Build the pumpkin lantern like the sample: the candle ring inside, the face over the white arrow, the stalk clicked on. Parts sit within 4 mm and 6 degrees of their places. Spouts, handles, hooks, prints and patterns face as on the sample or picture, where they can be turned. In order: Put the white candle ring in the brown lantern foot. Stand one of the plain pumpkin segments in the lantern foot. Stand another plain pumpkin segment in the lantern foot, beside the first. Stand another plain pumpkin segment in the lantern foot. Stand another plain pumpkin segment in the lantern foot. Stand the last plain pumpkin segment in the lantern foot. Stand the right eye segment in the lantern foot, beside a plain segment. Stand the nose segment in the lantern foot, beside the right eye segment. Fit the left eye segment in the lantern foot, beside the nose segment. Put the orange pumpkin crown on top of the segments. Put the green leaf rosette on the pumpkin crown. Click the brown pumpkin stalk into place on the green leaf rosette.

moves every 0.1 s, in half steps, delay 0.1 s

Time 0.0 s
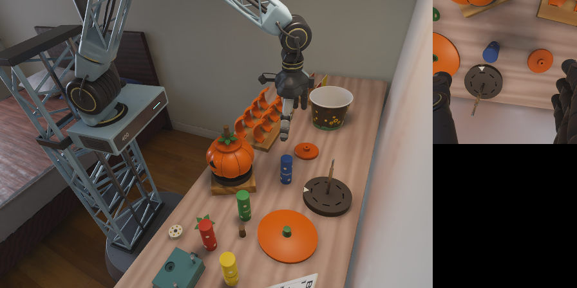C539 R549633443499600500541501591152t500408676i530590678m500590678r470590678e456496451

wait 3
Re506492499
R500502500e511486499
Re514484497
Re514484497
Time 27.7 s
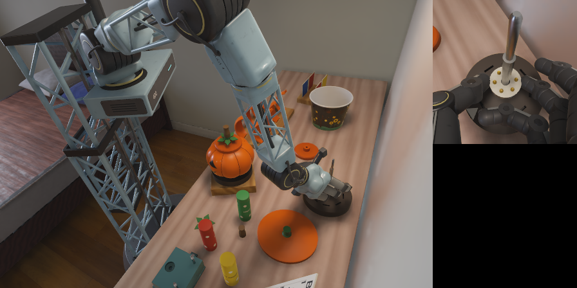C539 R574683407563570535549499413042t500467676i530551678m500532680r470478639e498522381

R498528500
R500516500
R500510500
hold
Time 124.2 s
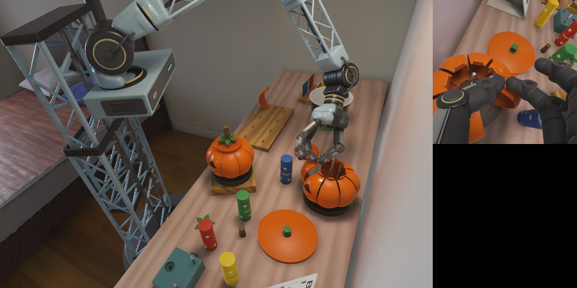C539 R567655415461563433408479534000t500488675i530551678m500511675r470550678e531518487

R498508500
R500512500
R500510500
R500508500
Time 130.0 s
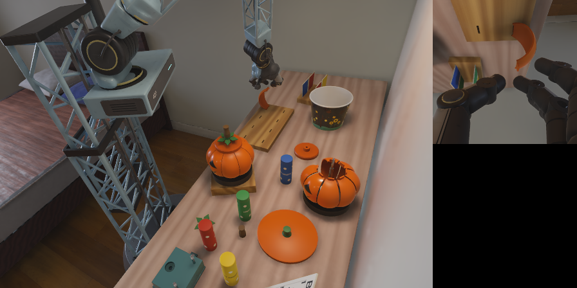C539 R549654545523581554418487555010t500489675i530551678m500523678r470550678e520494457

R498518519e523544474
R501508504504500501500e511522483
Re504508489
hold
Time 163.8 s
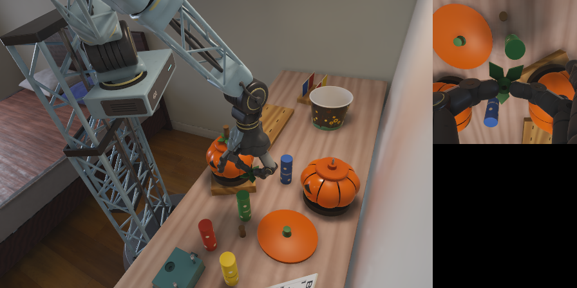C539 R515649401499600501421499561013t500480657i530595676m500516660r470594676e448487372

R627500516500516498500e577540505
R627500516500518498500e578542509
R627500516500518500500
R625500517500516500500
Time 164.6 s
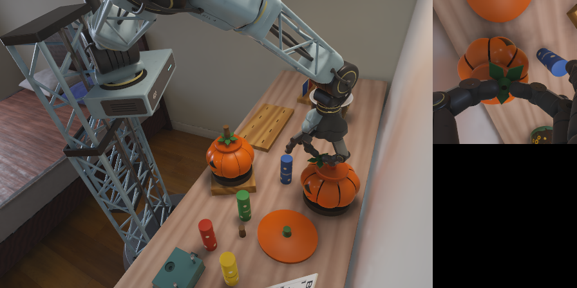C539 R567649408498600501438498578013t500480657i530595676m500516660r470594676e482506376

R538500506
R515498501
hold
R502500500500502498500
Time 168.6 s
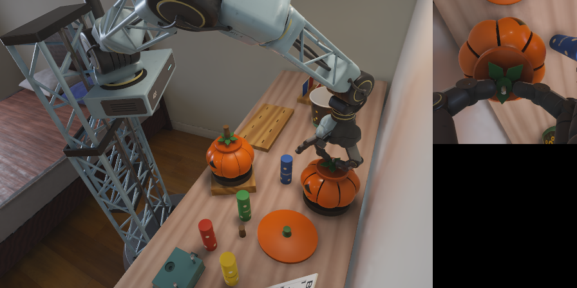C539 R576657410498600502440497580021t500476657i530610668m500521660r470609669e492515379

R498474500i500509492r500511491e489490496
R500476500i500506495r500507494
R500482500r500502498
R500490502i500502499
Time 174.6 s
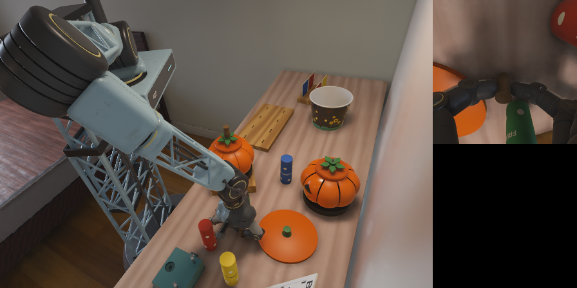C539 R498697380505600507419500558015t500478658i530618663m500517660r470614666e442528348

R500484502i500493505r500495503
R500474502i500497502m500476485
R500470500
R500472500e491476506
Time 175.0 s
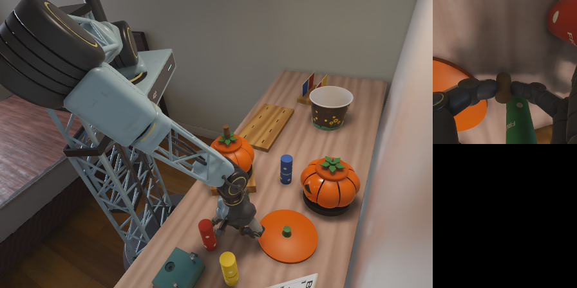C539 R498693380505600507419500558015t500478658i530606671m500516661r470604672e441525349

R498480500
R498490500
hold
hold
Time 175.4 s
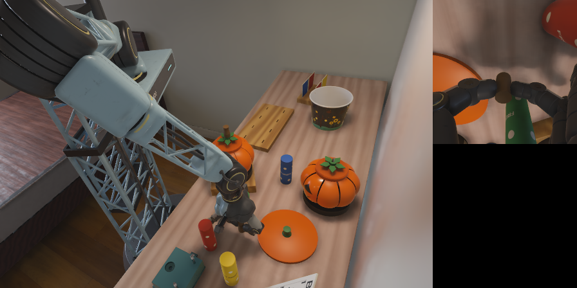C539 R498690380505600507419500559015t500478658i530605672m500516661r470603674e440521350

hold
R500492500
R500482500
R500456500
R503432503e480440521
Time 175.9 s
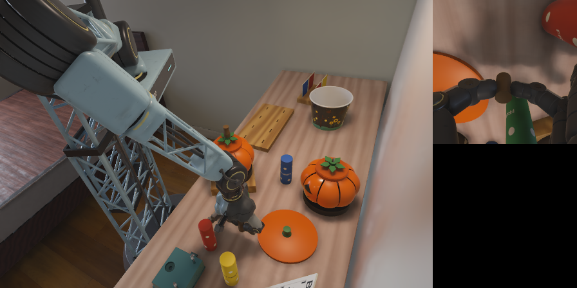C539 R498688380505600507419500558015t500478658i530605672m500516661r470603674e440519351

R516410507e478430528
R532402513500498502500e484430530
R565398524500494502500e503438532
R592398537500492502500e521452530
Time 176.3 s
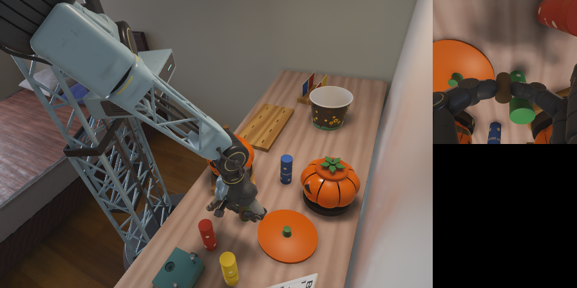C539 R502670381505600507419500558014t500478658i530605672m500516661r470603674e436505357

R610398543500490500500e533464529
R617404545502490500500e541474526
R619420545502490500500e554490523
R619442547502492500500e565508516
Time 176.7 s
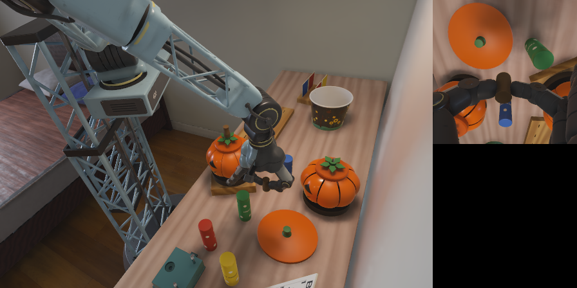C539 R523649390504600507415500553014t500478658i530605672m500516661r470603674e443496363

R621468546500492500500e578526511
R621488544500490500500
R619498545502490500500
R617504545502490498500
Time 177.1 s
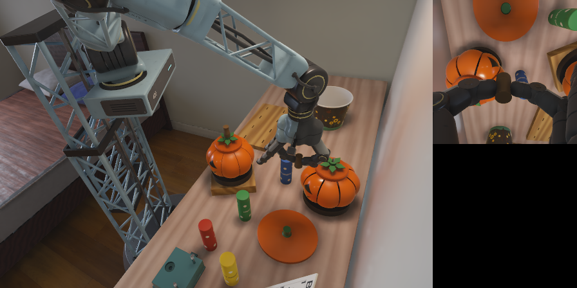C539 R548641399503600508412499547014t500478658i530605672m500516661r470603674e459500366

R606516542500492498500
R592528535500494498500e581550521
R561528523500496498500e552542511
R529520510
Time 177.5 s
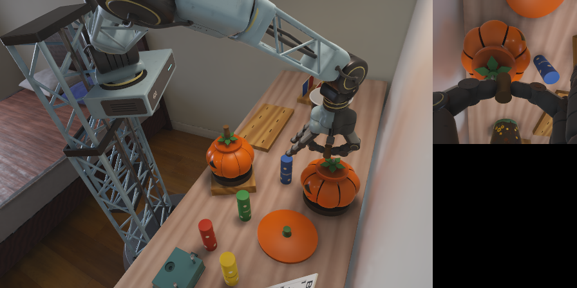C539 R571644408502600509409498542014t500478658i530605672m500516661r470603674e478511371

R511510502
R504504501
R502502502
hold
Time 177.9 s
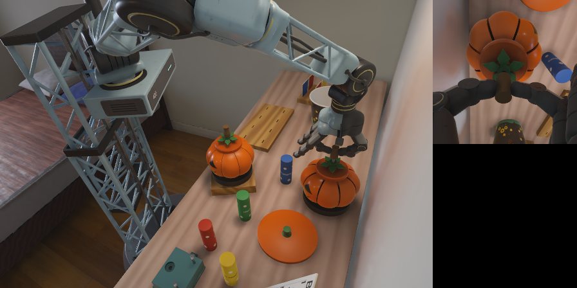C539 R575647409503600509409499541014t500478658i530605672m500516661r470603674e482514371

hold
hold
R500506500
R500510502
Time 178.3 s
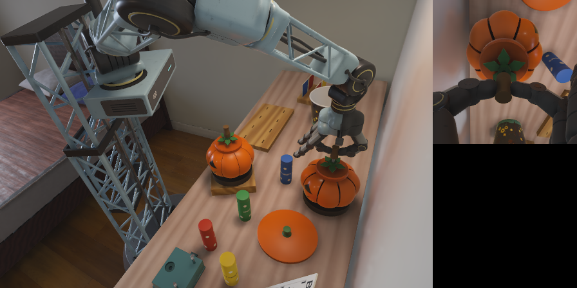C539 R575647409503600509409499541014t500478658i530605672m500516661r470603674e482514372

R501510504
R500508502
R500510500
R500512500t500515492i500503498m500476484r500505497
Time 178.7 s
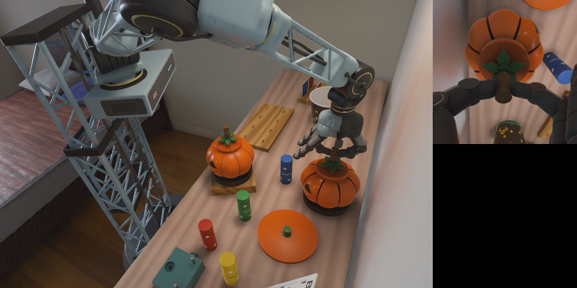C539 R576650410503600509409499541014t500478658i530605672m500516661r470603674e483515372

hold
hold
hold
R500506500
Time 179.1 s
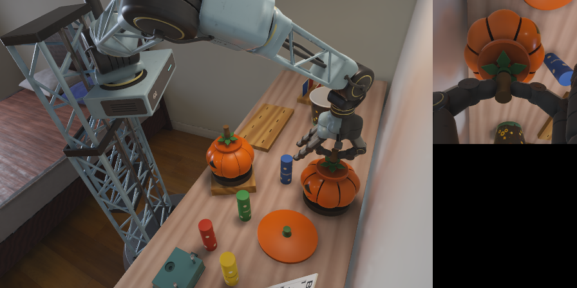C539 R576651410503600509409499541014t500478658i530605672m500516661r470607671e483516372

R500514500
R500518500
R498516500
R498522500
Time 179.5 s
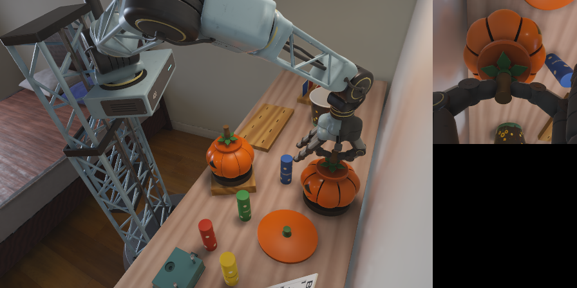C539 R576652410503600509409500541014t500479658i530605672m500516660r470607671e484517372

R498526500
R498528498m500477487
R498528498
hold
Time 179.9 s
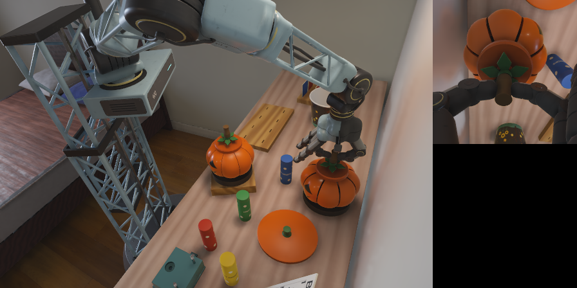C539 R576653410504600508409500541014t500479656i530605672m500517658r470607671e484517372

hold
R496516501
R496508501
R498500500
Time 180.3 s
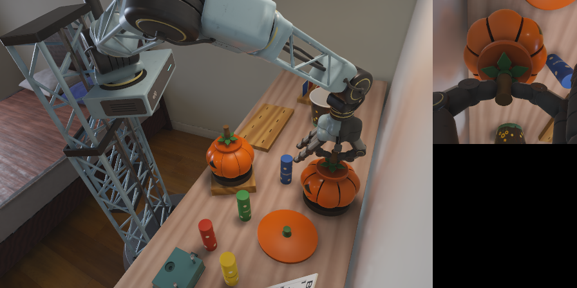C539 R576653410504600508409500541014t500479656i530605672m500517659r470607671e484517372

R498494500e495502495
R498494500
R498494498
hold
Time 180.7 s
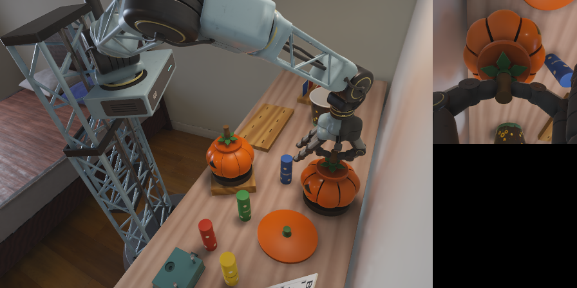C539 R575652410503600509409499541013t500479658i530605672m500516660r470607671e484517371

hold
hold
R500494500
R500488502
R500484502t500514492m500476485
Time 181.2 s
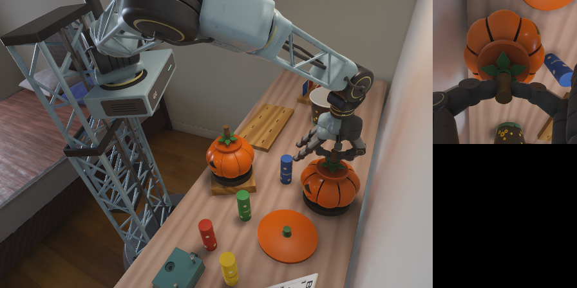C539 R575651410503600509409499541013t500479658i530606672m500516660r470607671e483516371

R500484500
R500488498
R500494500
R500498500
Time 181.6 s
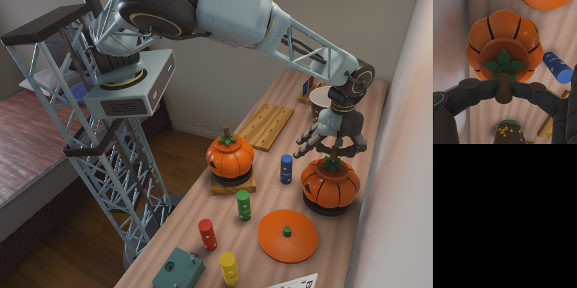C539 R575648410503600509409499541013t500479658i530606672m500516660r470607671e482515372

hold
hold
hold
R500504500
R498506500
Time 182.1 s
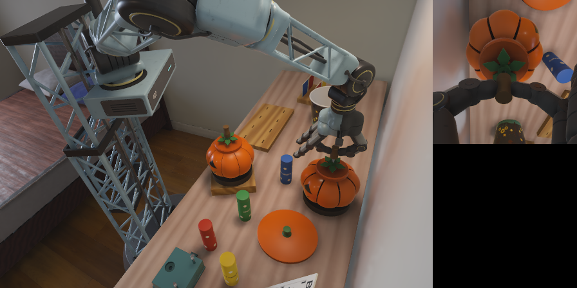C539 R576648410503600509409499541013t500479658i530606672m500516660r470607671e482514372

R498508500
R500506500
R500508500
R500510500
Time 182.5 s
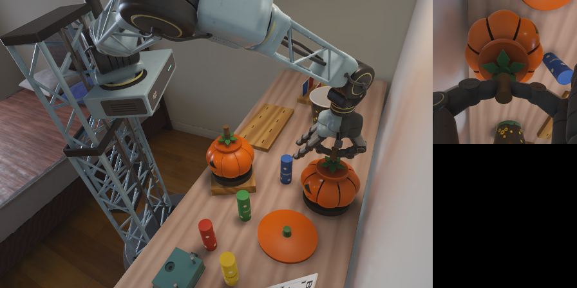C539 R575649410503600509409499541013t500479658i530606672m500516660r470607671e483515372

R500508500
R500504500
hold
hold
R500508500
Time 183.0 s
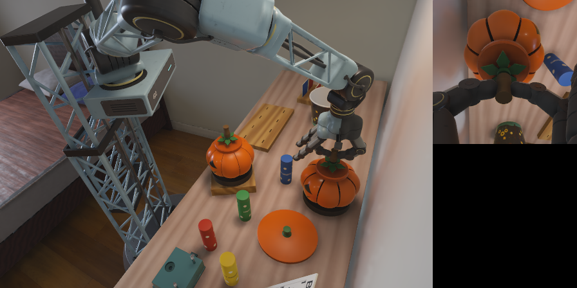C539 R575651410503600509409499541013t500479658i530606672m500516660r470607671e483516372

R500514500
R500518500
R500518500
R500524500
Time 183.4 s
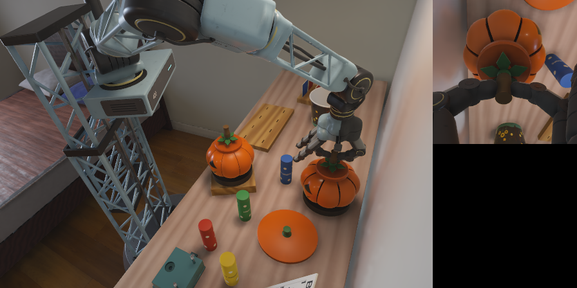C539 R575653410503600508409500541014t500479657i530606672m500516660r470607671e484517372

R500530500
R498532500
R498530498
Rm500476488
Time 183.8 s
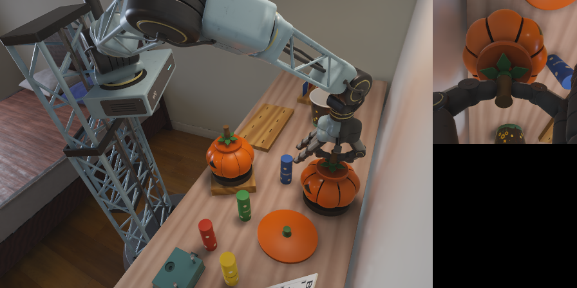C539 R576654410504600508409500541015t500479656i530606672m500517658r470607671e485518372

hold
R498524500
hold
R498522500
R498514500
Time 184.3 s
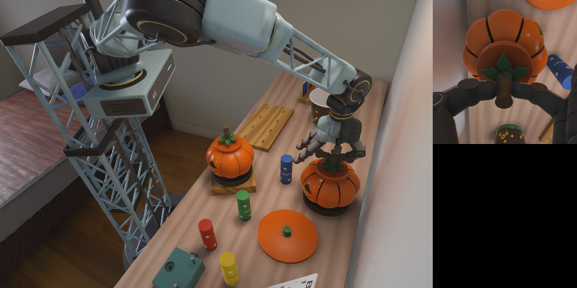C539 R576654410504600508409500541015t500479656i530606672m500517658r470607671e485518372

R498504498e497506495
R498498498e495502495
R498492500e495498497
R498490500
